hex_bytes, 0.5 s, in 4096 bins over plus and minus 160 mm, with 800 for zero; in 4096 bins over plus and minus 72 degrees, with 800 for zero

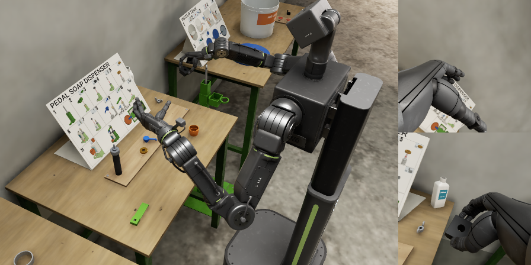R -40 932 1475, -45 87 -19, -78 -27 57, 35, tips 13 14 104, 20 61 105, 5 61 105, -8 35 47, -18 35 43. L -126 712 933, 0 -16 99, 100 6 1, 81, tips 13 10 103, 18 -89 104, 3 -89 105, -11 -90 102, -24 -88 86. Base. Camera 1934, 2 67 74, 100 -3 0

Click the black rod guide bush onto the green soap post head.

8127FB800800800800C138008008008008008008008008008008008008008008007FF7FB7EB80080080000080080080080080080080080080080080080080080080081A7CB7C6
